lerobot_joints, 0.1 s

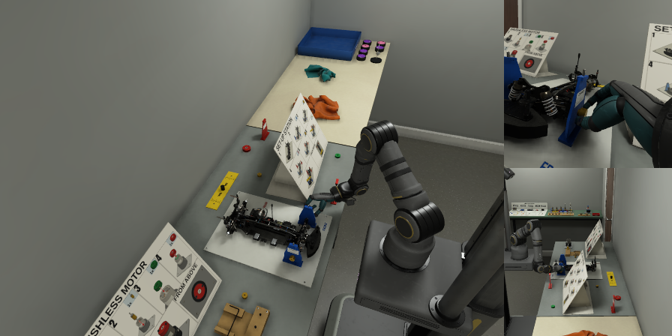R joints 43 48 -9 123 -84 -75 50, 393 -105 48, 28 64 -71, 93 0 36, 8, tips 13 25 105, 13 56 105, 5 36 61. Torso joints 583. Base. Camera 230 706 1066, 32 -66 -68, -92 -38 -6
{"j1.pos": 42.5, "j2.pos": 47.7, "j3.pos": -8.8, "j4.pos": 123.3, "j5.pos": -84.4, "j6.pos": -74.9, "j7.pos": 50.4, "grip.pos": 10, "thumb_x.pos": 13.1, "thumb_y.pos": 25.5, "thumb_z.pos": 104.7, "index_x.pos": 13.2, "index_y.pos": 56.3, "index_z.pos": 105.2, "middle_x.pos": 4.9, "middle_y.pos": 36.3, "middle_z.pos": 61.0, "t1.pos": 582.8, "forward.pos": 0.0, "left.pos": 0.0, "turn_left.pos": 0.0}

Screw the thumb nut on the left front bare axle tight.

{"j1.pos": 49.7, "j2.pos": 59.6, "j3.pos": -5.0, "j4.pos": 119.0, "j5.pos": -82.9, "j6.pos": -90.5, "j7.pos": 30.7, "grip.pos": 0, "thumb_x.pos": 14.1, "thumb_y.pos": 39.9, "thumb_z.pos": 100.1, "index_x.pos": 14.7, "index_y.pos": 45.3, "index_z.pos": 101.7, "middle_x.pos": 4.9, "middle_y.pos": 36.3, "middle_z.pos": 59.7, "t1.pos": 582.9, "forward.pos": 0.0, "left.pos": 0.0, "turn_left.pos": 0.0}
